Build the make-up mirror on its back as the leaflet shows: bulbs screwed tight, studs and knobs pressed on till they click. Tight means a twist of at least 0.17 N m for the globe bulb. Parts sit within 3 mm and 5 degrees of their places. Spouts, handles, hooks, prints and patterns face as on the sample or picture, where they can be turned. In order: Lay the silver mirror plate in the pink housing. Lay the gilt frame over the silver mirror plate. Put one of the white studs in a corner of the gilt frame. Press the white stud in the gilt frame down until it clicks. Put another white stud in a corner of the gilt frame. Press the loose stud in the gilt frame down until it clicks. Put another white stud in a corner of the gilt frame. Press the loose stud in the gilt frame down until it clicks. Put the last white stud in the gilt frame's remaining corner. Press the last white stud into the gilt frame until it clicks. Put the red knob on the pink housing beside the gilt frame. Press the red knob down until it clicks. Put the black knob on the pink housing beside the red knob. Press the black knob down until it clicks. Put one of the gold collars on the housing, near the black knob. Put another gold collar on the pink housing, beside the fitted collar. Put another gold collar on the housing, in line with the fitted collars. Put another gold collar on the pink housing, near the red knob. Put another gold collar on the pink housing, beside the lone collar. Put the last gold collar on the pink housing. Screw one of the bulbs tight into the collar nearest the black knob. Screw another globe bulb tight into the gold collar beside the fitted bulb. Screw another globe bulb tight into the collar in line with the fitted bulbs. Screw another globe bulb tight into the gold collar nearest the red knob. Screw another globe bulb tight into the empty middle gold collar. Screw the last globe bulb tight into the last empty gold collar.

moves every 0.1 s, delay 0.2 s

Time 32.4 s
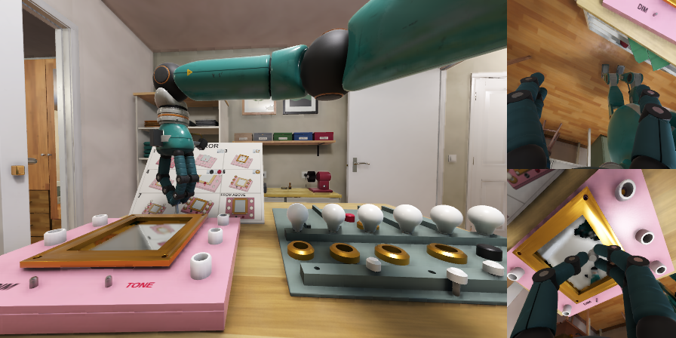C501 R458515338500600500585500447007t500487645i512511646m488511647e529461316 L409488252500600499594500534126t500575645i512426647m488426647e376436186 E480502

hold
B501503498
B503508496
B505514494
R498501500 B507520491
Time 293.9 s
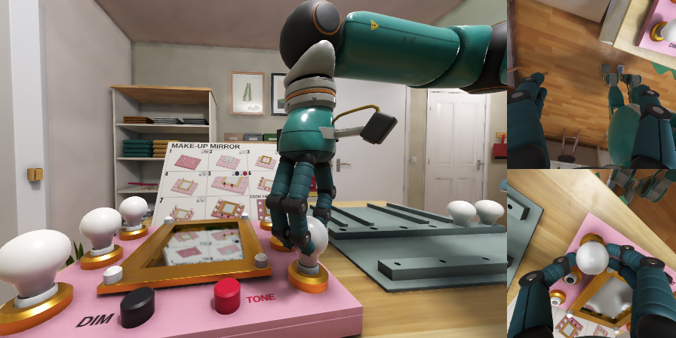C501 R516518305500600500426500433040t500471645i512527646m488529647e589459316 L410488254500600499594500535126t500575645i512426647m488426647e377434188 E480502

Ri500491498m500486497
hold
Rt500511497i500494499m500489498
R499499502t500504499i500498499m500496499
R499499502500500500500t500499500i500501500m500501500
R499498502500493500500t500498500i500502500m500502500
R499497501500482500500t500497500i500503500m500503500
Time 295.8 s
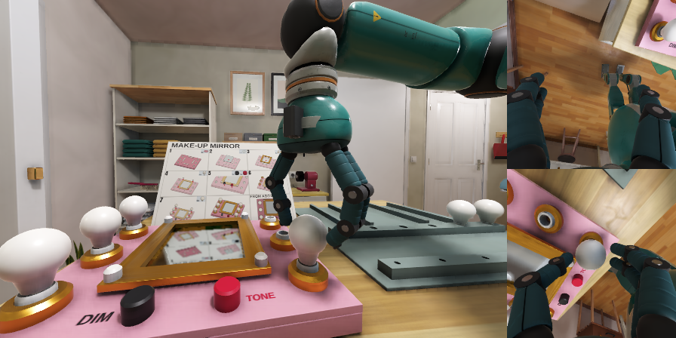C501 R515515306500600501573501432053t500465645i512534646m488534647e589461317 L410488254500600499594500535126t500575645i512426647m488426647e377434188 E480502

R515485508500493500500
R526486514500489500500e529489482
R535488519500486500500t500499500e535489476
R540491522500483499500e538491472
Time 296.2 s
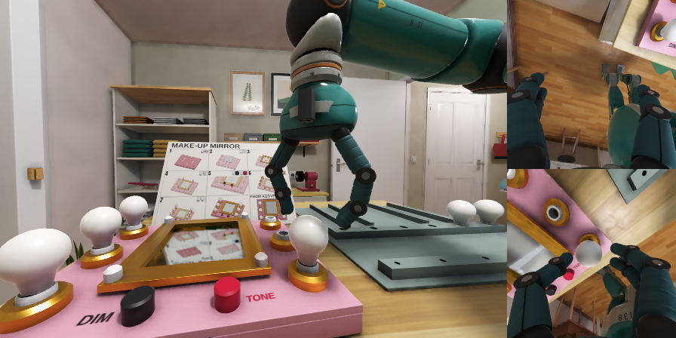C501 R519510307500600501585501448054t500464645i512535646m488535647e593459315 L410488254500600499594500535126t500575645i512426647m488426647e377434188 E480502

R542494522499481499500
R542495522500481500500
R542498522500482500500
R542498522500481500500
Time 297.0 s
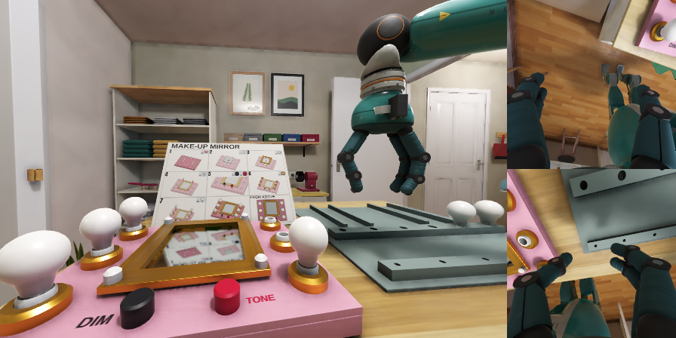C501 R554506326500600501600501497055t500463645i512535646m488535647e620452290 L410489254500600499594500535126t500575645i512426647m488426647e377434188 E480502

R543500520501481500500
R543500520501481500500
R544500520500481499500
R544500520500481499500
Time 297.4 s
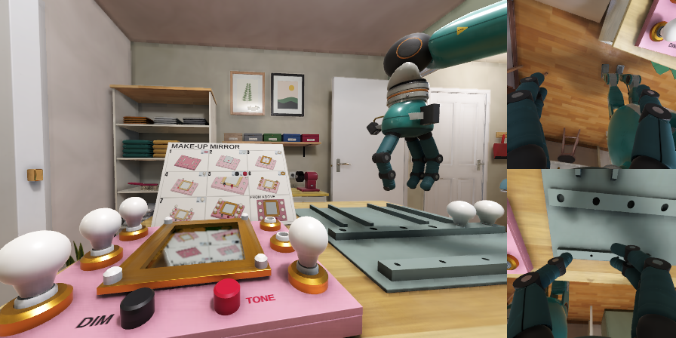C501 R573506335499600501597501525055t500463645i512535646m488535647e624448280 L410489254500600499594500535126t500575645i512426647m488426647e377434188 E480502

R543501520500481500500
R544501519500481500500
R544502518501481499500
R544503519501481499500
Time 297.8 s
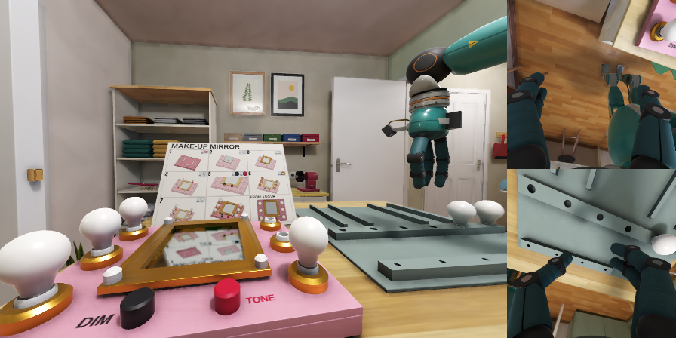C501 R592506344499600501586500551055t500463645i512535646m488535647e626447277 L410489254500600499594500535126t500575645i512426647m488426647e377434188 E480502

R544505519500481500500
R544507518500482500500
R540510515500483499500
R534512513501485499500
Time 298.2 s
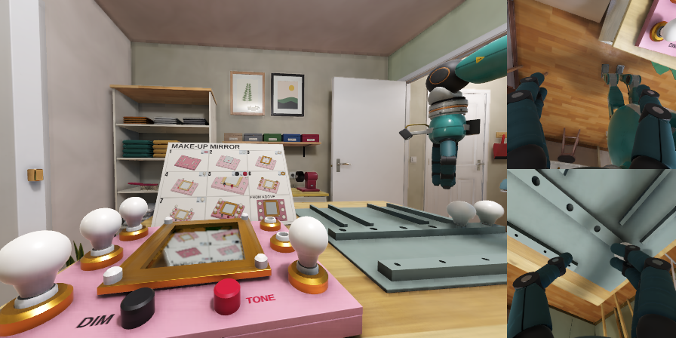C501 R612507352499600501568500573055t500463645i512535646m488535647e625448278 L410489254500600499594500535126t500575645i512426647m488426647e377434188 E480502

R523513509501490500500
R514512506500494500500
R506508503
hold
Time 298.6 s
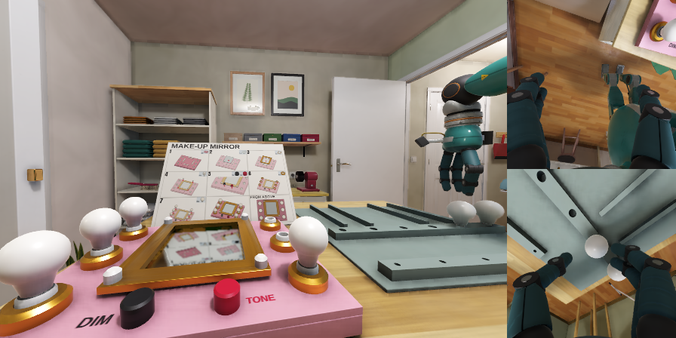C501 R627512358499600501552500585055t500463645i512535646m488535647e624452283 L410489254500600499594500535126t500575645i512426647m488426647e377434188 E480502

hold
hold
R500508499501500499500
R500516499
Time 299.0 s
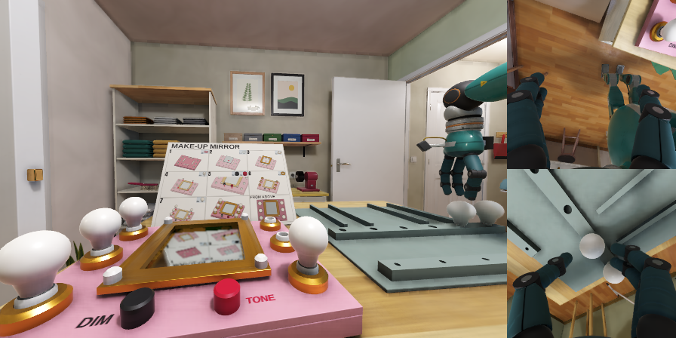C501 R628514359499600501550500587055t500463645i512535646m488535647e624453284 L410489254500600499594500535126t500575645i512426647m488426647e377434188 E480502

R501519500
R501519500
R500514500
R499509500t500504500i500496500m500496500
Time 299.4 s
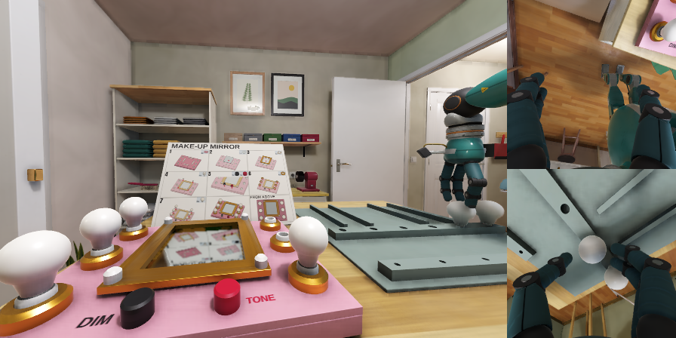C501 R629520358500600501550499587055t500463645i512535646m488535647e624454283 L410489254500600499594500535126t500575645i512426647m488426647e377434188 E480502

R499505500t500512500i500488500m500488500
R500503500t500512500
Rt500504499i500497499m500497499
Rt500506498i500496499m500496498
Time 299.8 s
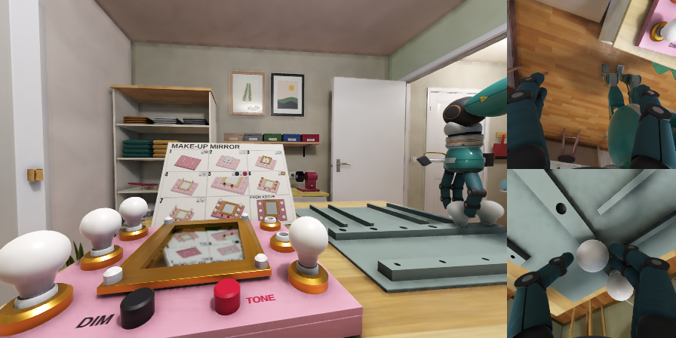C501 R629524358500600502550498587047t500467645i512531646m488531647e624454284 L410489254500600499594500535126t500575645i512426647m488426647e377434188 E480502

Rt500511497i500493498m500492498
Rt500511497i500492498m500492498
R500499500t500512497i500490498m500490498
R500492500
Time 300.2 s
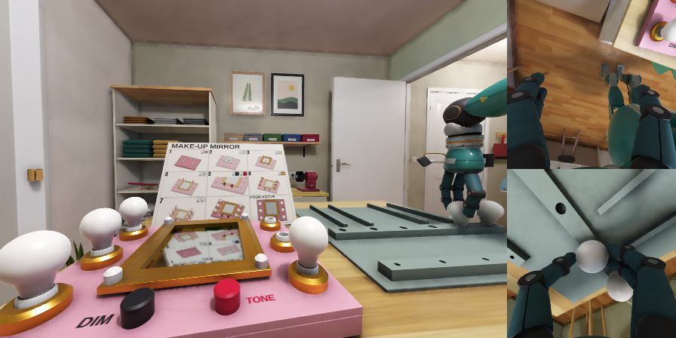C501 R629524358500600502550498587041t500470645i512529646m488529646e624455284 L410489254500600499594500535126t500575645i512426647m488426647e377434188 E480502

R499483500
R493475499500497500500
R485471497500494500500
R472472493500489500500
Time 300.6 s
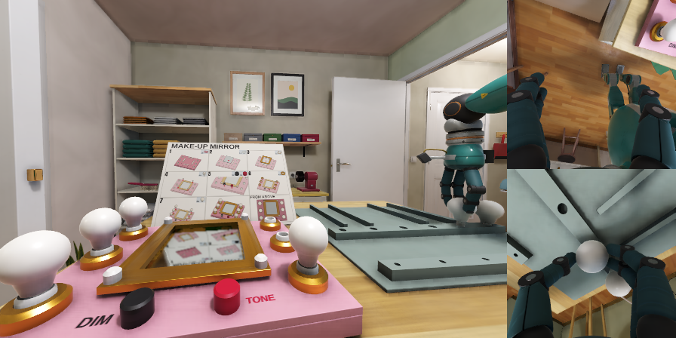C501 R628521358500600502550499587041t500471645i512528646m488528646e624454283 L410488254500600499594500535126t500575645i512426647m488426647e377434188 E480502

R459477489499484500500
R454483488499481500500
R454489488500481500500
R453493488500481500500
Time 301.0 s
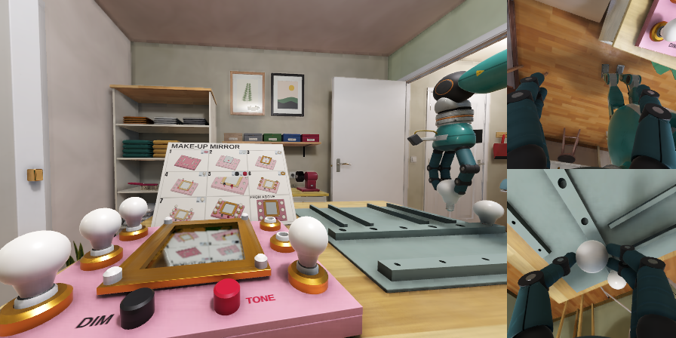C501 R617509355500600501535499594041t500471645i512528646m488528646e625450280 L410489254500600499594500535126t500575645i512426647m488426647e377434188 E480502

R453495487499481501500
R453498488499482501500
R453500488500482501500
R454500488500481500500
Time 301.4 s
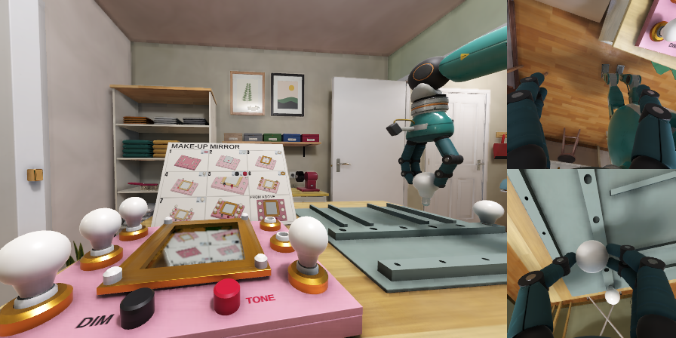C501 R596506350500600501506499600041t500471645i512528646m488528646e624449280 L410489254500600499594500535126t500575645i512426647m488426647e377434188 E480502

R454499488499481500500
R453500488499481501500
R453500488500481501500e488508521
R454500488500482500500e485507523
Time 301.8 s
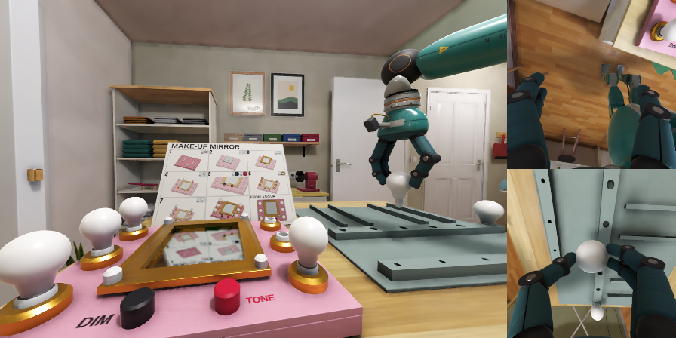C501 R576505345500600501478499598041t500471645i512528646m488528646e622452286 L410489254500600499594500535126t500575645i512426647m488426647e377434188 E480502

R454500488500482500500
R453501488499481501500
R453500488499481501500
R453501488500481500500
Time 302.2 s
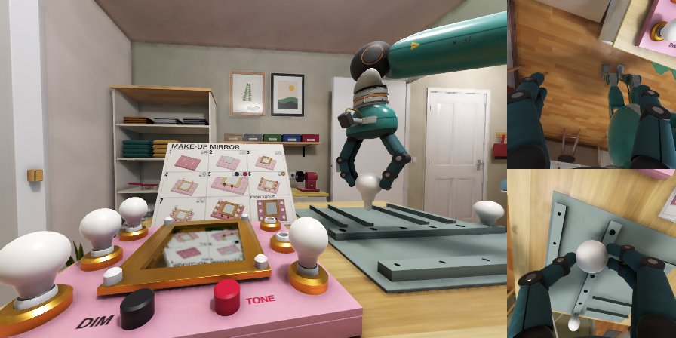C501 R555506339500600501452499588041t500471645i512528646m488528646e616456296 L410489254500600499594500535126t500575645i512426647m488426647e378434188 E480502

R454502488500482500500
R454504488500482501500
R454505488500482501500e466508523
R458506489500483500500
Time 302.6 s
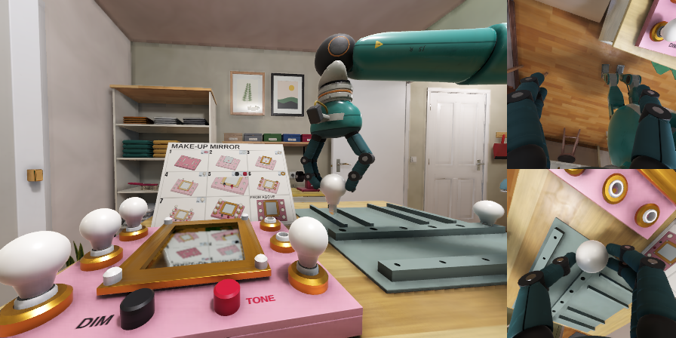C501 R534506334500600501429499570041t500471645i512528646m488528646e603462309 L410489254500600499594500535126t500575645i512426647m488426647e377434188 E480502

R464508491500485500500
R474510494500489501500
R484509496500493501500
R493506498
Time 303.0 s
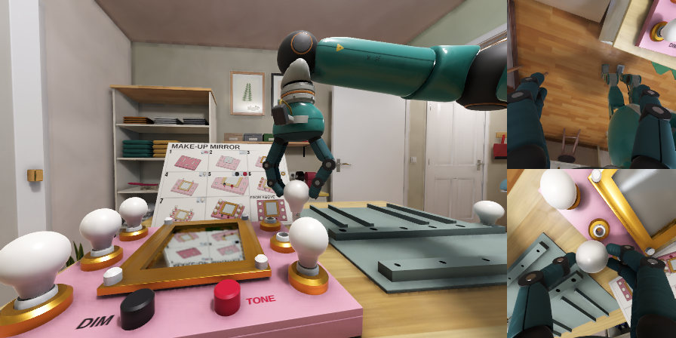C501 R516509329500600501413499550041t500471645i512528646m488528646e589466318 L410489254500600499594500535126t500575645i512426647m488426647e378434188 E480502

hold
hold
R500500500
hold
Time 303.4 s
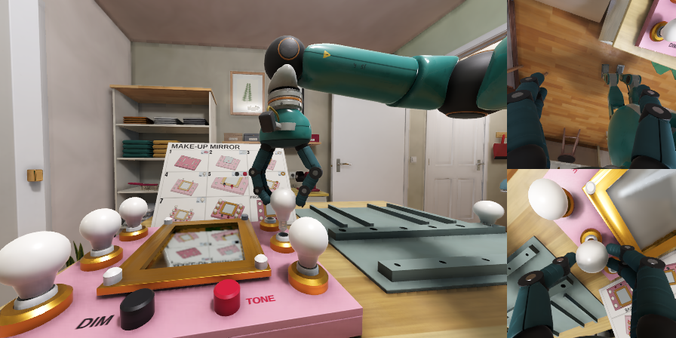C501 R511512328499600501410499545041t500471645i512528646m488528646e585468319 L410489254500600499594500535126t500575645i512426647m488426647e377434188 E480502

R500501499
R501503499499500499500
R501504499
R500505500
R500505500
R500505500
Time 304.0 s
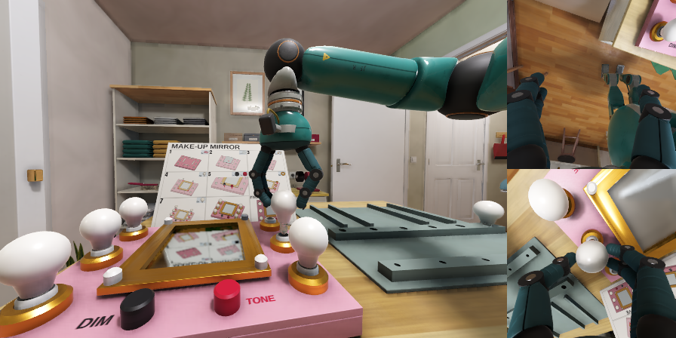C501 R512513327500600500410500545041t500471645i512528646m488528646e585469319 L410489254500600499594500535126t500575645i512426647m488426647e377434188 E480502

R500505500
R500505500
R500503500
R500501500
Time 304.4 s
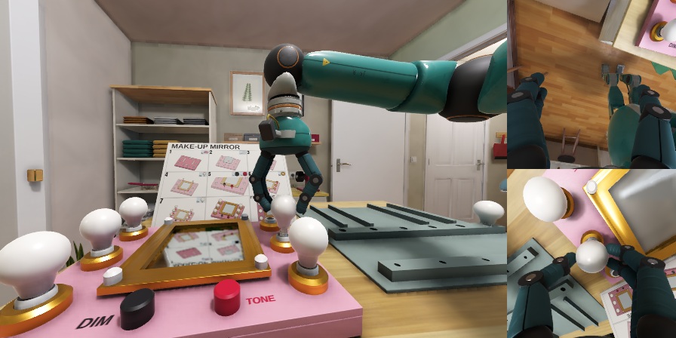C501 R512515327500600500411500545041t500471645i512528646m488528646e585470319 L410489254500600499594500535126t500575645i512426647m488426647e377434188 E480502

hold
hold
R500501500500519500500t500514497i500489498m500489498
R500501500500539500500t500515496
R500501500500549500500i500489497
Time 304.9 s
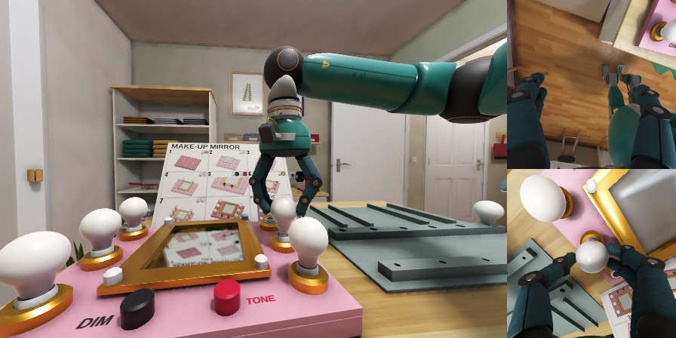C501 R512516327500600500412500548041t500471645i512528646m488528646e585470319 L410489254500600499594500535126t500575645i512426647m488426647e378434188 E480502

R500501500500552499500e500495500
R499501500500553499500
R499501500500553500500
R500501500501553500500
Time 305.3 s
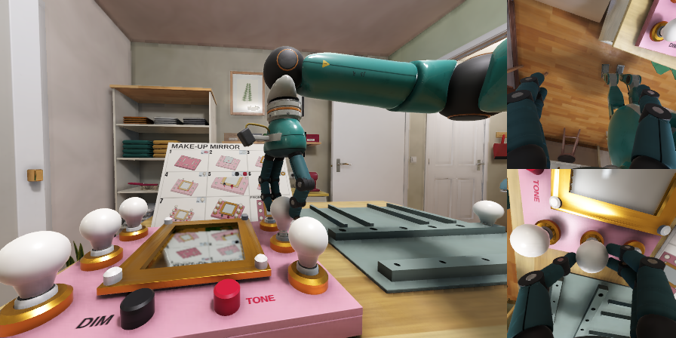C501 R511516327500600500467500594040t500471645i512528646m488528647e585469319 L410489254500600499594500535126t500575645i512426647m488426647e377434188 E480502

R500501500500553500500
R500501500500552500500
R500501500500552500500e499496500
R500501500500553499500
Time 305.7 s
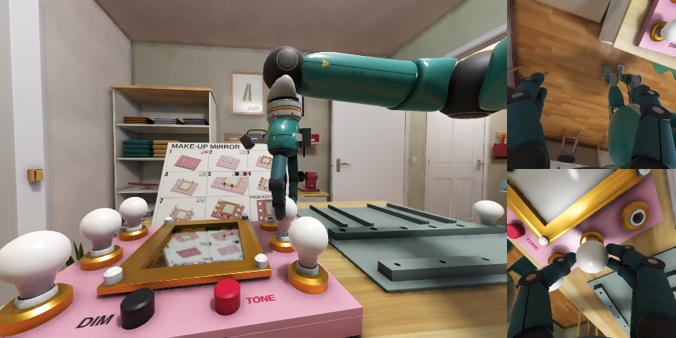C501 R511516327500600500544500590040t500471645i512528646m488528647e585468319 L410489254500600499594500535126t500575645i512426647m488426647e377434188 E480502

R500501500500553500500
R500501500500553500500
R500501500500553500500
R500501500500553499500e501494499
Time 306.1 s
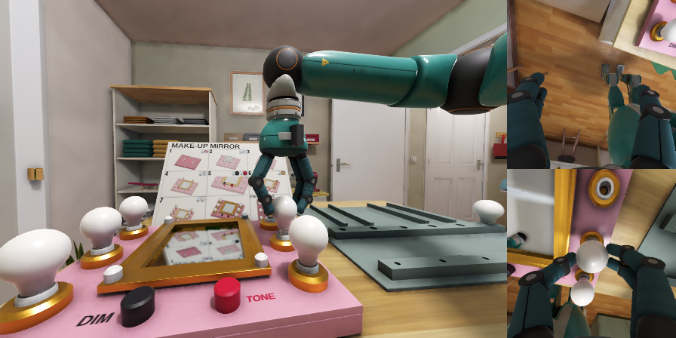C501 R511515328499600500595501532040t500471645i512528646m488528647e585467319 L410488254500600499594500535126t500575645i512426647m488426647e377434188 E480502

R500501500500553499500
R500501500500553500500
R500501500500552500500
R500501500500552499500
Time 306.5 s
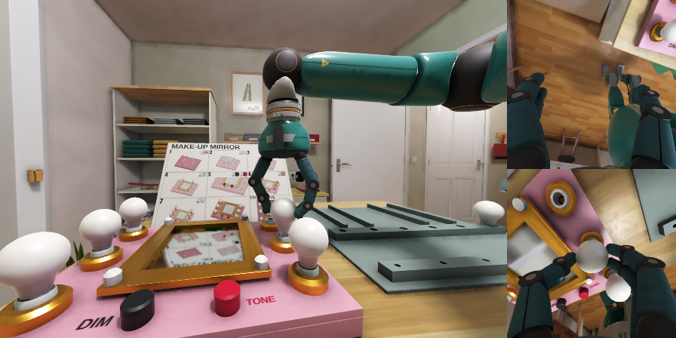C501 R511516328500600500589500454040t500471645i512528646m488528647e585465319 L410489254500600499594500535126t500575645i512426647m488426647e378434187 E480502

R500501500500553499500
R501501500500553500500
R501501499500553500500e501495499
R500501499500553499500
